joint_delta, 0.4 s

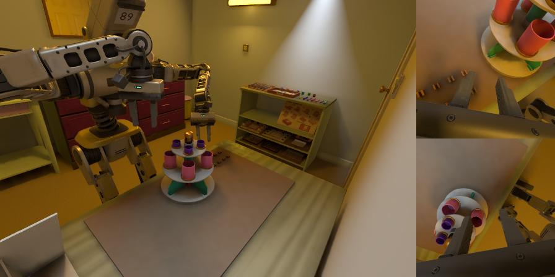R joints 108 35 -83 99 108 -104 -58, 418 -125 311, 0 0 -100, -81 -58 0, 43. L joints 83 81 -104 134 58 -32 -158, 395 193 128, 52 -49 -70, -69 -72 0, 35. Torso joints 389. Base. Camera 883 -454 547, -52 72 -46, 79 61 6

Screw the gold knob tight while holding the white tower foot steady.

R483550500544490502491500 L500502500501501499499500 B500500500
